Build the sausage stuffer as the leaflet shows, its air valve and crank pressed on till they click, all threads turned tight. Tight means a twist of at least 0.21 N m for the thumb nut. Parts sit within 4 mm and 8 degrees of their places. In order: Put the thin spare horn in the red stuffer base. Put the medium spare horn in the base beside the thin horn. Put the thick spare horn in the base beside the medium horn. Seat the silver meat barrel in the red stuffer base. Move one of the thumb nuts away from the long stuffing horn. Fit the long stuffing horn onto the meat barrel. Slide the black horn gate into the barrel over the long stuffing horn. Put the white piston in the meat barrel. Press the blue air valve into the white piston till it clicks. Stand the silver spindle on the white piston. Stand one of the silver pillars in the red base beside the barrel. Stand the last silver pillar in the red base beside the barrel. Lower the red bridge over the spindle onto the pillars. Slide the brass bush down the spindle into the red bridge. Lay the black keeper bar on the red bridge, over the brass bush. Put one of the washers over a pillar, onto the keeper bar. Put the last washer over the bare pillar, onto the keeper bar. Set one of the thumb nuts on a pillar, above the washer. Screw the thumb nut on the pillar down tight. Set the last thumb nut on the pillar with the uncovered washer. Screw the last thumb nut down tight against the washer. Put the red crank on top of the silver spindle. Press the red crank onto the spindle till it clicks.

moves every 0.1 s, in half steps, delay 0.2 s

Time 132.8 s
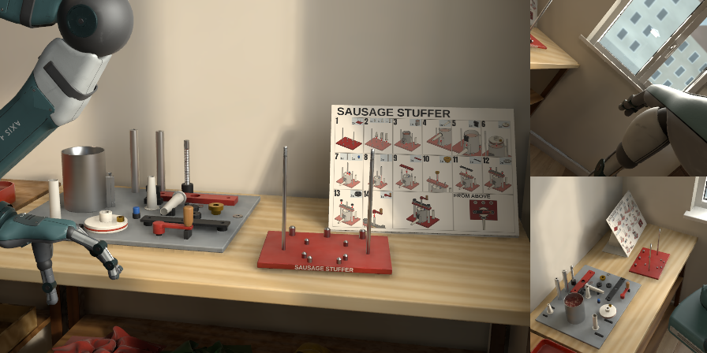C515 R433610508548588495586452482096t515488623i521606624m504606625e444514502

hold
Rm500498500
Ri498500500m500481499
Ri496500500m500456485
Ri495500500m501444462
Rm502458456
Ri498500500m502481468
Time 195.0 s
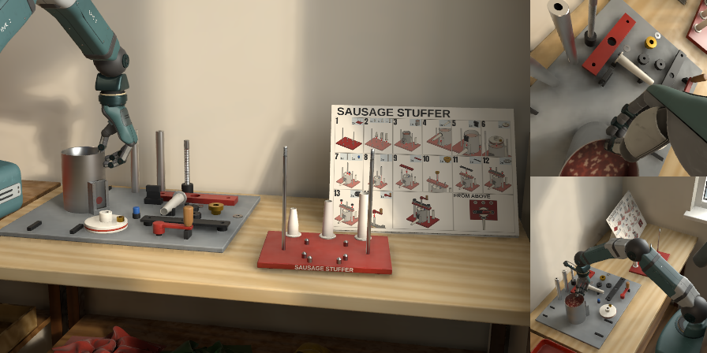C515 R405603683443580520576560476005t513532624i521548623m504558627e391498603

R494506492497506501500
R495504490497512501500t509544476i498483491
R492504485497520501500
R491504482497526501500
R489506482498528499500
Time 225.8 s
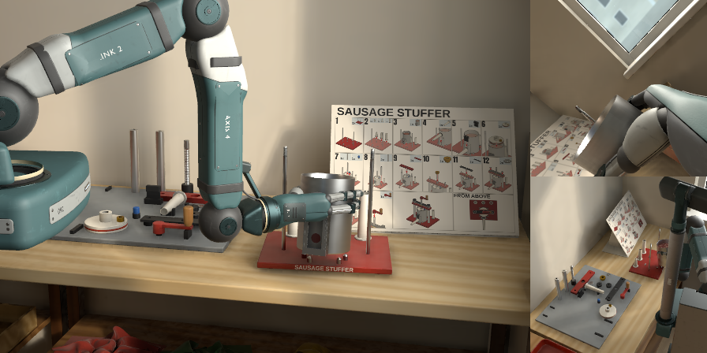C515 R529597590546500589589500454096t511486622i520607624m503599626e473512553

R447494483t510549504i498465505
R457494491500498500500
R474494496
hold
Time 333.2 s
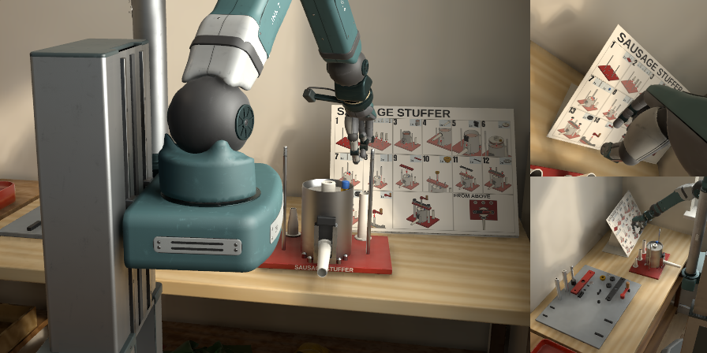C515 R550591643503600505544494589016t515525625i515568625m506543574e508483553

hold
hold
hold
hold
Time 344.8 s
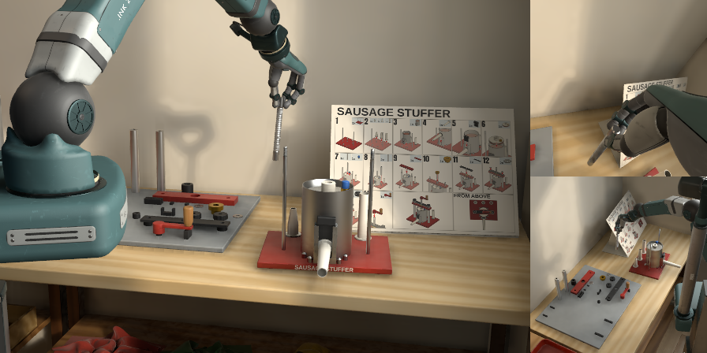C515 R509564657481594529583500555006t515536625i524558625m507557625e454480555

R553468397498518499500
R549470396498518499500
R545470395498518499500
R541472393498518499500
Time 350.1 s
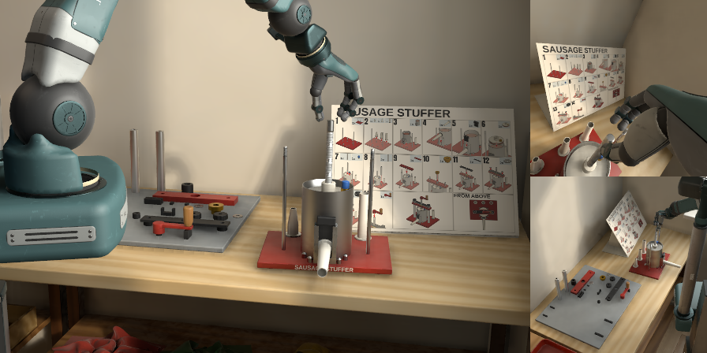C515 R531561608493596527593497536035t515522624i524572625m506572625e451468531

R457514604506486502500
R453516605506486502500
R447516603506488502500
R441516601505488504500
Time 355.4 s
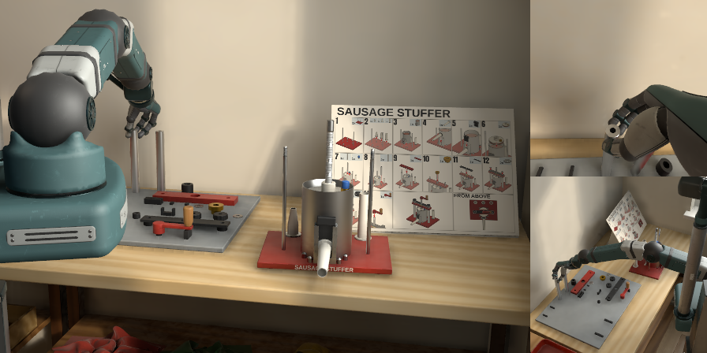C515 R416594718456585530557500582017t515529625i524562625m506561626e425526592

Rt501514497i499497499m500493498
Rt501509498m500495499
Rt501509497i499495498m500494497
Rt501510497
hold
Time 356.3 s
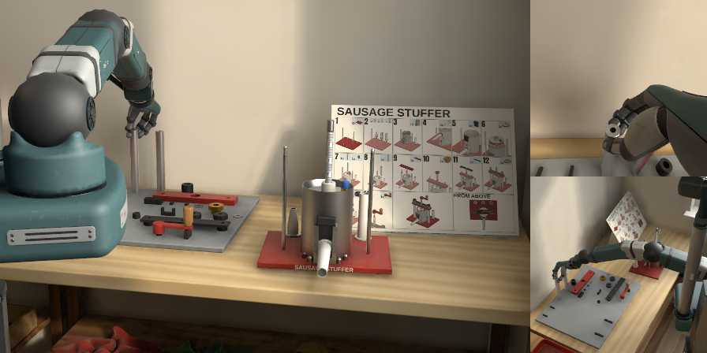C515 R416594718456585530557500582014t515532624i523562625m506560625e425526592

R500464500i499494498m500493497
R500446500t501513496
R500428500t501514495i498493497m499492496
R501414498i499493498
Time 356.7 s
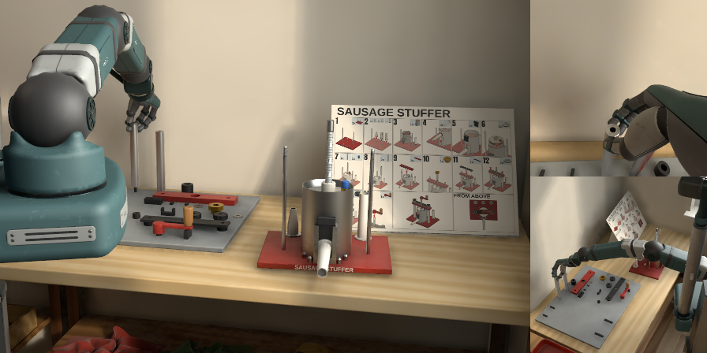C515 R416589718456585530557500582014t515532624i524562625m507561625e425524592

R501404496
R508396494
R518392491500502500500
R529394486500504500500
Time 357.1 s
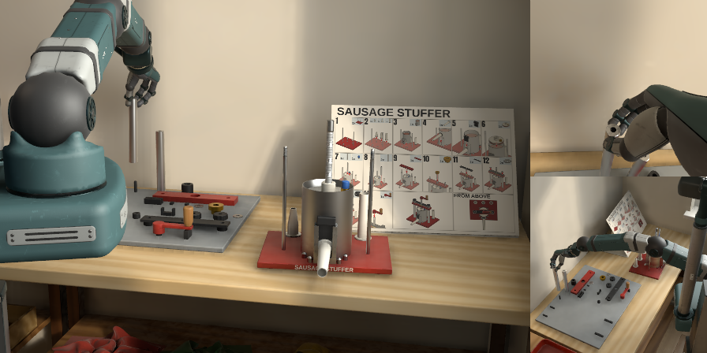C515 R416572718456585530557500582014t515532624i524562625m506561625e425517589

R543400478500506500500
R558414470500508500500
R571428461500510500500
R584442453500512500500
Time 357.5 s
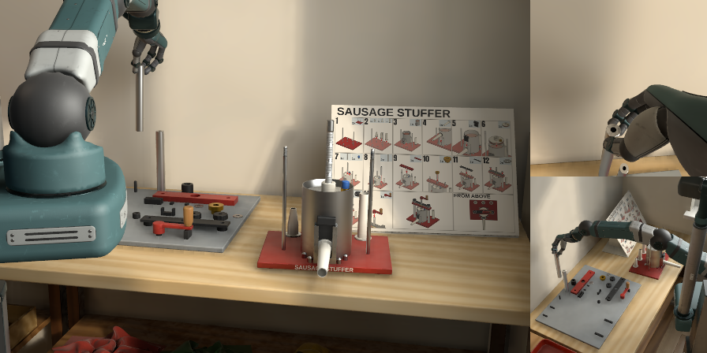C515 R423551715458585532560500580014t515532624i524562625m506561625e428508585

R590456446500514500500
R594468439500514500500
R595476435498516499500
R597482432498516499500
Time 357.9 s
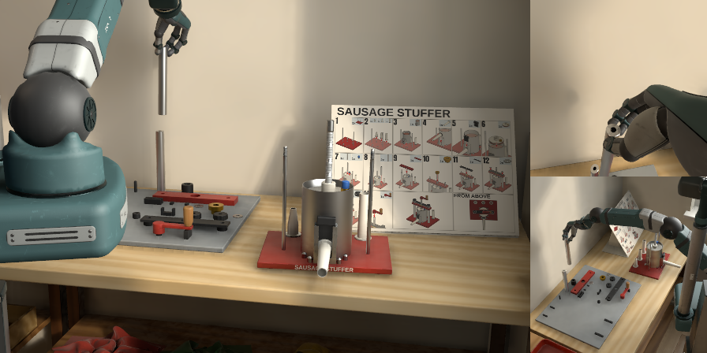C515 R439540705460585536567500575014t515532624i524562625m506560625e433494576

R595486429498516499500
R592488426500516500500
R589488421500516500500
R586486418498516499500
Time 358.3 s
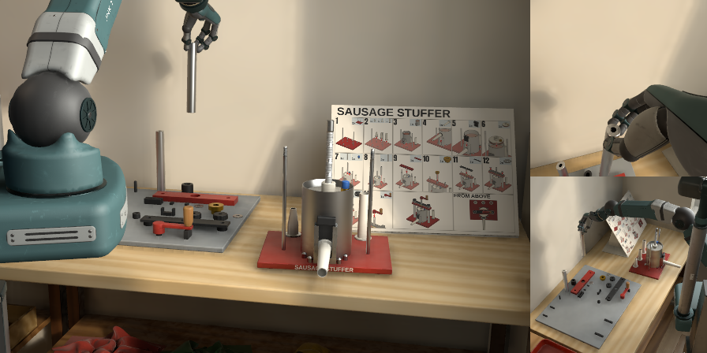C515 R456537693464585539573500568014t515532624i524562625m506561625e438483565

R585486415498516499500
R582486412498516499500
R578488409498518499500
R575486406498518499500
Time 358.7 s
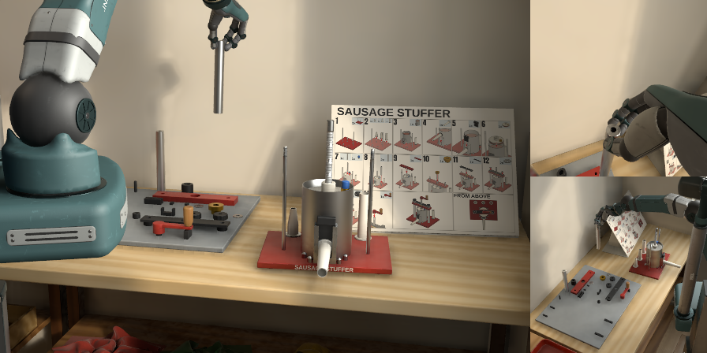C515 R476535675469585544582500558014t515532624i524562625m506561625e441475552

R571486405498518499500
R566486401500518500500
R563486398500518500500
R560486395498518499500
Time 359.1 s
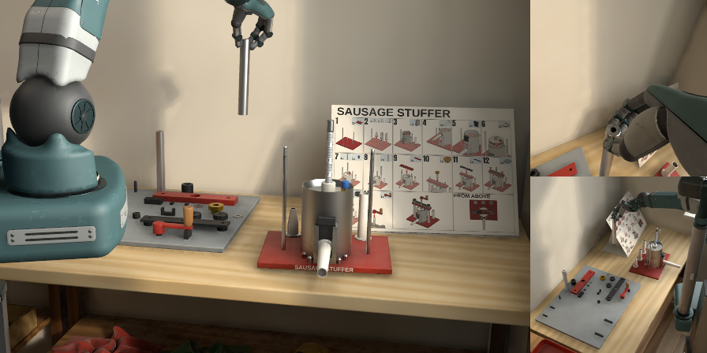C515 R490532656475585547588500547014t515532624i524562625m506561625e441468540

R556486394498518499500t502514496
R550488394498520499500
R544492392498520499500
R538500399498518499500
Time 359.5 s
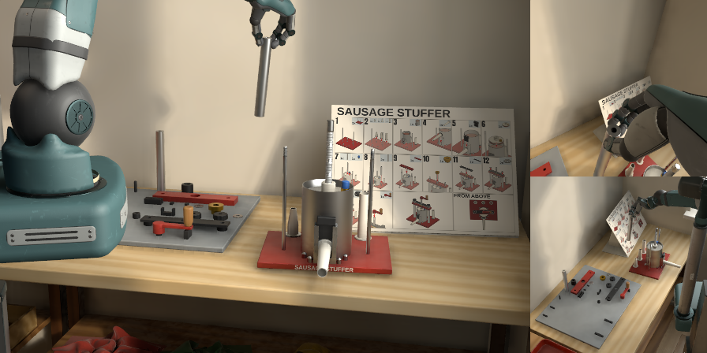C515 R501530635482585550594500535013t515533624i524562625m506560625e437464527

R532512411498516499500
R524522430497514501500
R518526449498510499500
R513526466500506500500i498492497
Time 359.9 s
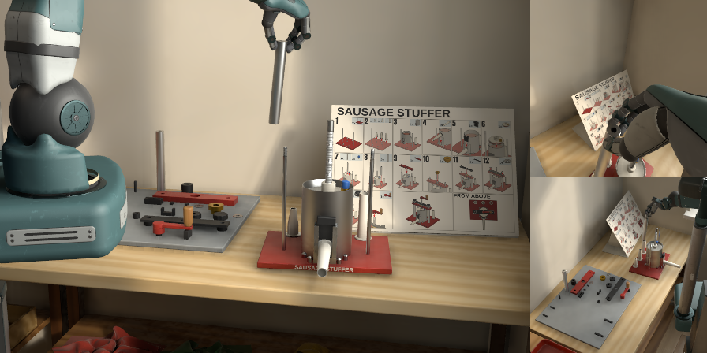C515 R507530617487585552597500525013t516533624i524562625m506560625e432462516

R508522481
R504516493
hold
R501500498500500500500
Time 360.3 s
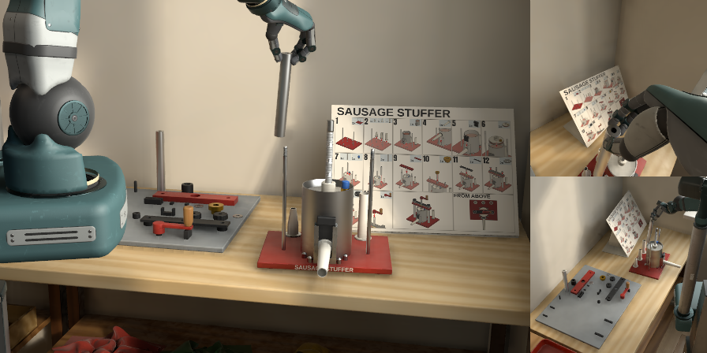C515 R510536610490585552598500519013t515532624i524562625m506560625e430462514

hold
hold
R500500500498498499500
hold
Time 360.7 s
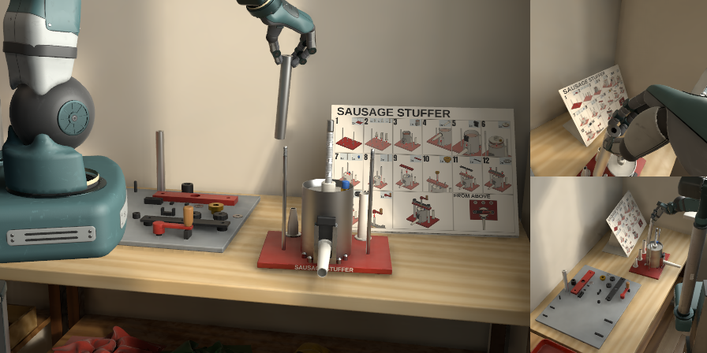C515 R510536610490585552598500519013t515532624i524562625m506560625e431462514

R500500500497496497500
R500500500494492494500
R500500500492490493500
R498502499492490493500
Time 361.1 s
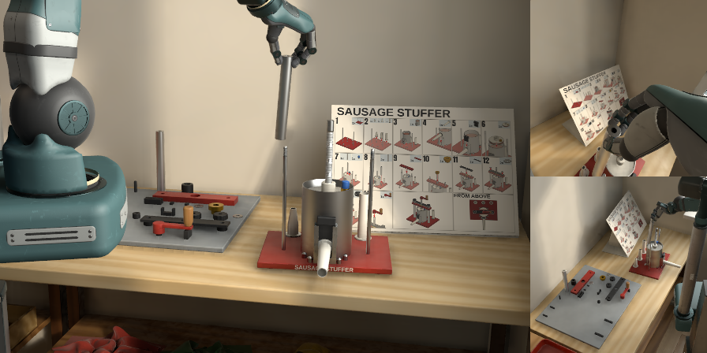C515 R510536610490586550598499522013t515532624i524562625m506560625e431462514

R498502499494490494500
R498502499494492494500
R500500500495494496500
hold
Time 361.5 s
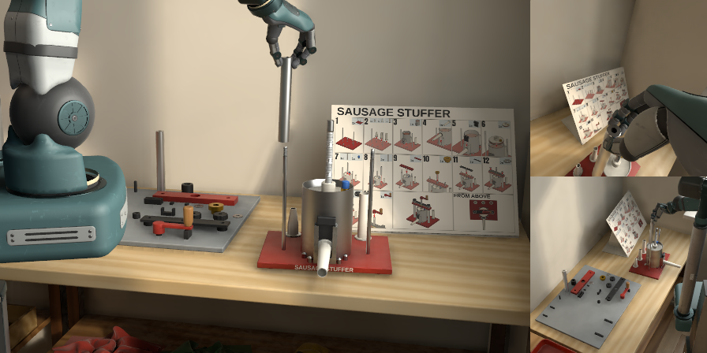C515 R510537609491589545596495529013t515532624i524562625m506560625e431462515

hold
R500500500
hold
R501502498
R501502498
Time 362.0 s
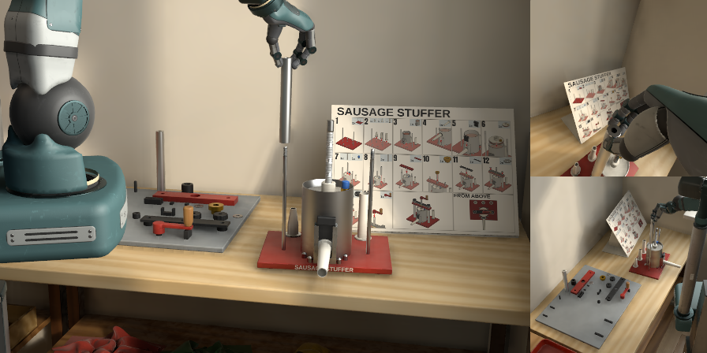C515 R510537609491590543595495531013t515532624i524562625m506560625e431462515

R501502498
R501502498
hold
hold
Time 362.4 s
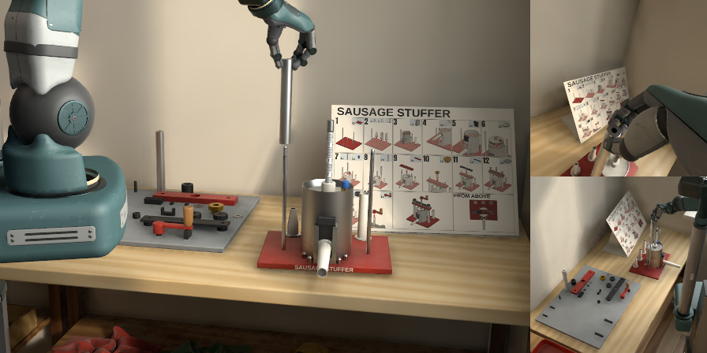C515 R510538609491590543595495530013t516532624i524562625m506560625e431462515

hold
R500504500
R500510500
R500512500
R500510500
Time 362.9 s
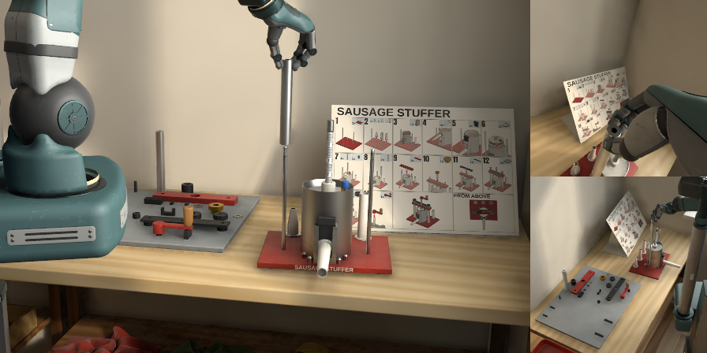C515 R510538609491590543595495530013t516532624i524562625m506560625e432462515

hold
hold
hold
R501520498
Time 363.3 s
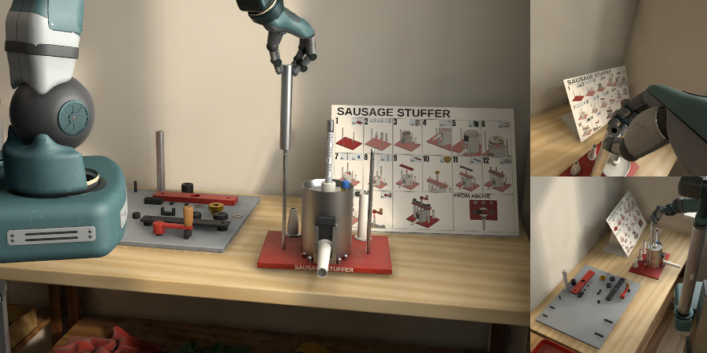C515 R510541609491590543595495530013t516532624i524562625m506560625e432462516

R501538498
R500532500
R500512500
hold
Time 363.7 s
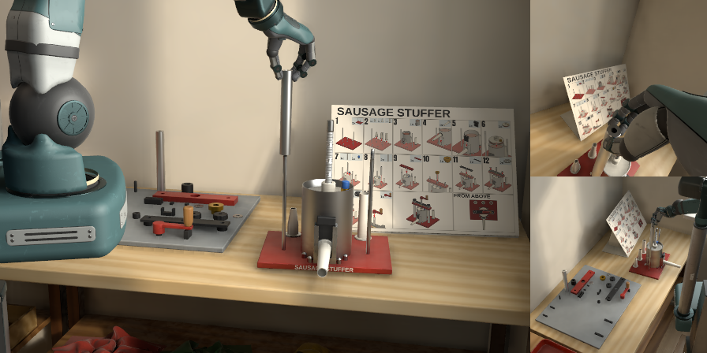C515 R510544609491590543595495530013t516532624i524562625m506560625e433462517

hold
R500518500
R499540502
R497554501501498498500
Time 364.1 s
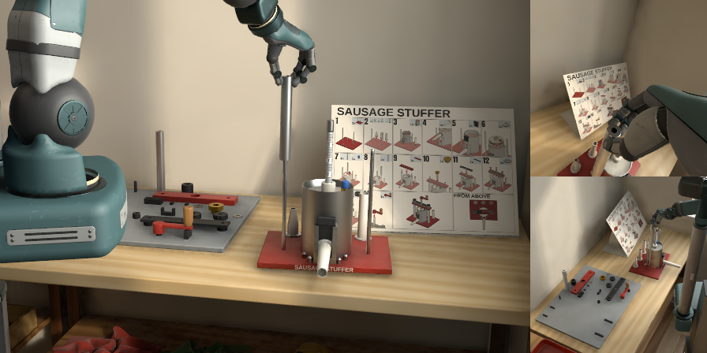C515 R510546609491590543595495530013t516532624i524562625m506560625e434462518

R497560501
R498568499
R500578500
R500582500
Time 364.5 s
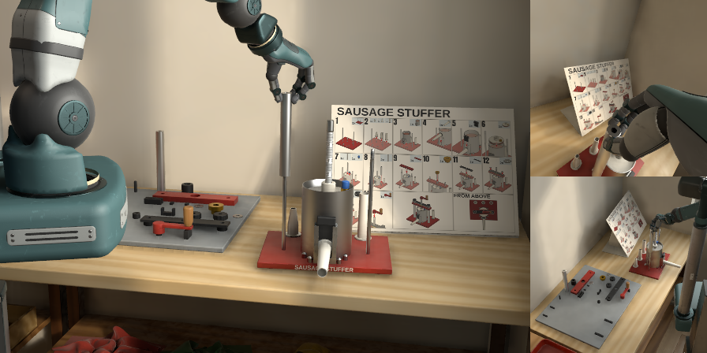C515 R510556609492590543595494531013t516532624i524562625m506560625e437463521

R500582500
R501582498
R501582498
R500578500
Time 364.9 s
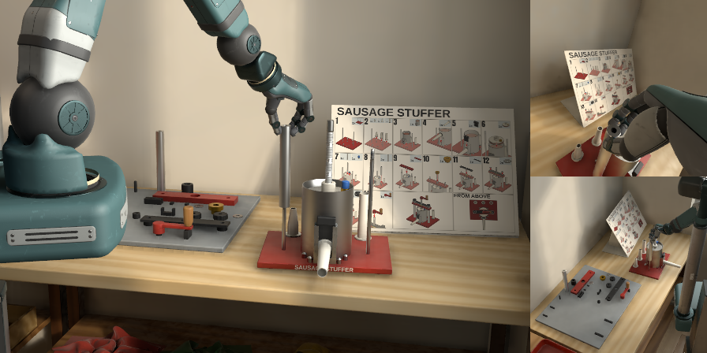C515 R510572610491590543595494531013t516532624i524562625m506560625e445466529

R500572500
R501554498
R501536498
R498516499
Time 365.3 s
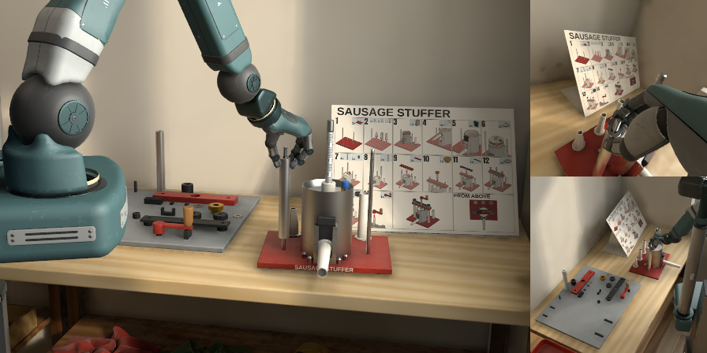C515 R510588610491590543595494531013t515532624i524562625m506560625e454472539

hold
hold
R500500500t501510497i499494498m500495498
Rt500503499i500498499m500498499
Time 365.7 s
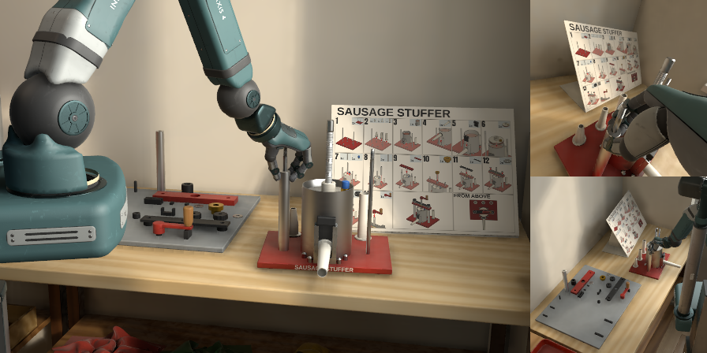C515 R510593610492590543595494531013t516532624i524562625m506560625e456474542

Rt500499500i500501500m500501500
Rt500497500i500503500m500504500
Rt500495500i500505500m500506500
Rt500490500i500510500m500512500
Rt500492500i500507500m500509500
Rt500495500
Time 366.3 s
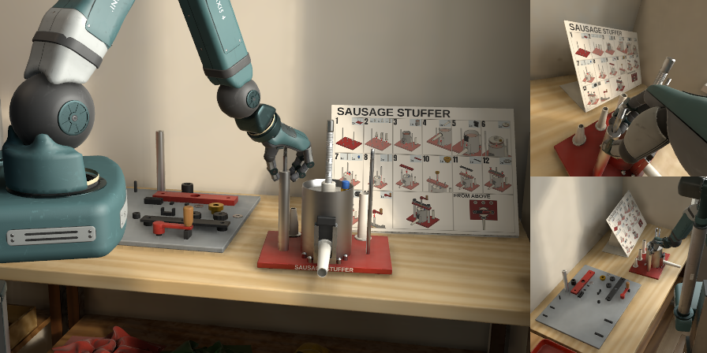C515 R510593610492590543595494531022t515528624i524566625m506565625e456474542

hold
hold
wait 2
R500478500
R499454504t500498500i500502500m501502500
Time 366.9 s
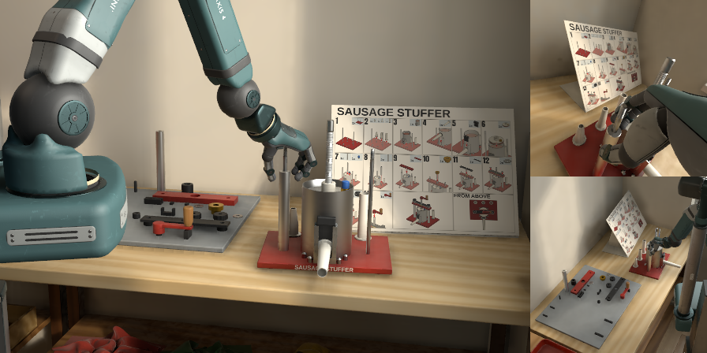C515 R510593610491590543595494531035t515521624i524572625m506572625e457474542

R495438524499496502500
R491438550497490501500
R483456583497484501500
R474480603497482501500
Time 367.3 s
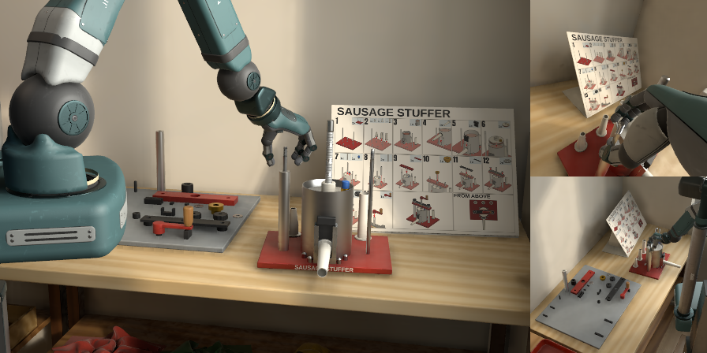C515 R509584612490590543594495533038t515520624i524573625m507574625e452471538

R466494609497480501500
R462496610498480499500
R456494608500480500500
R450494606500482500500
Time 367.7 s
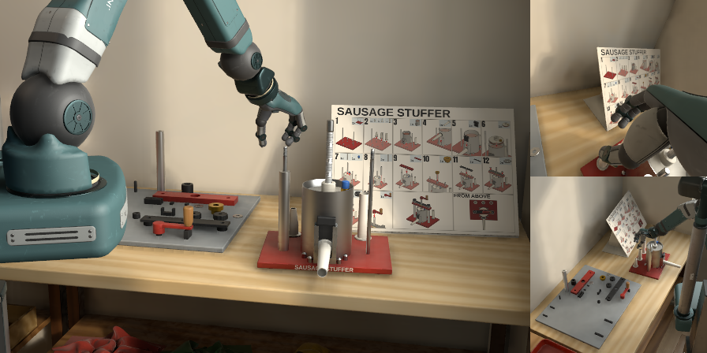C515 R504580632484591539589496545039t515520624i524574625m507574625e451473543

R445496604500482500500
R441496601500482500500
R438496600500482500500
R434496597500482500500
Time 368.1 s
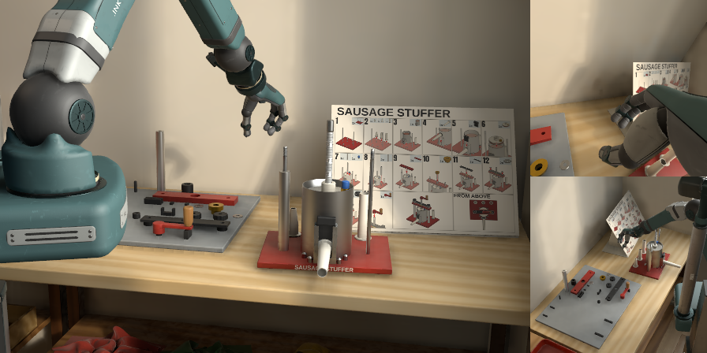C515 R496579651480591536584497555039t515520624i524574625m507574625e451478553

R431496594500482500500
R428496591500484500500
R425496588500484500500
R421496586498484499500
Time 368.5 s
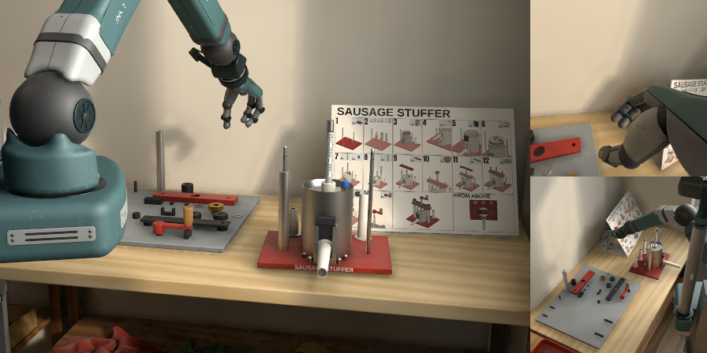C515 R481578673475592531575497566039t515520624i524574625m507574625e448485564

R420496584498484499500
R416494581500484500500
R414494576500484500500
R412496573500484500500
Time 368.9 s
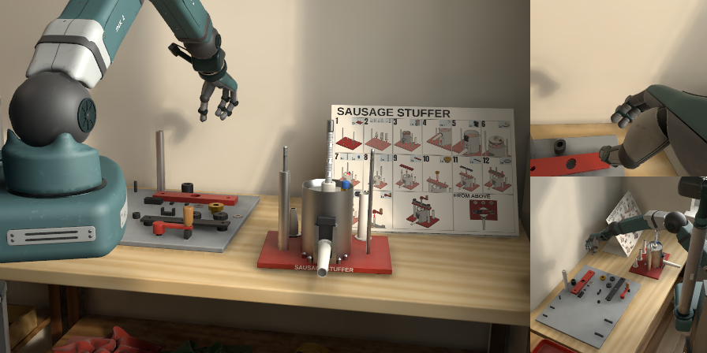C515 R466577690472592527567499575039t515520624i524574625m507574625e444493573

R409496570500484500500
R408498568500484500500
R407508563500486500500
R414522555500488500500
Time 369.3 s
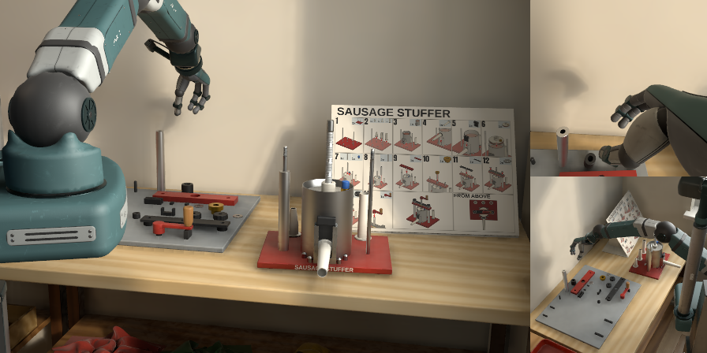C515 R448577705469593522558499582039t515520624i524574625m507574625e438504582

R441538536500492500500
R471544518500496500500
R490530505
hold
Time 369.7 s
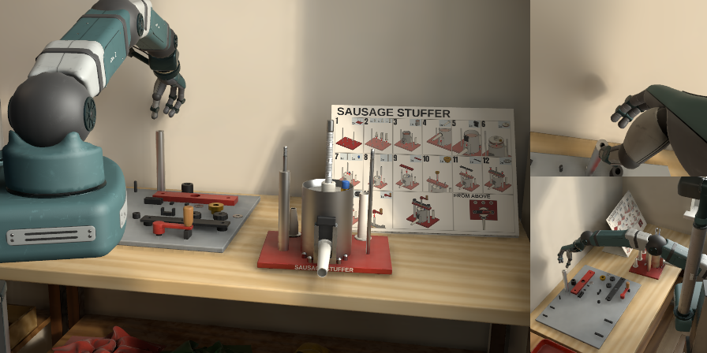C515 R434581714468593519551500586039t515520624i524574625m507574625e432520590

hold
hold
R500522500
R497544501
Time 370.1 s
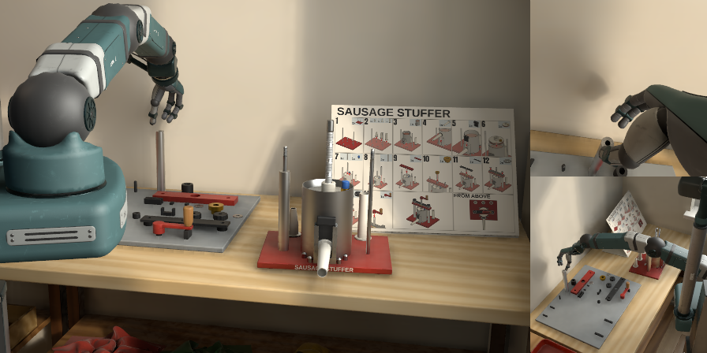C515 R433585715468593519551500586039t515520624i524574625m507574625e432523591

R497552501
R498540499
R501522498
hold
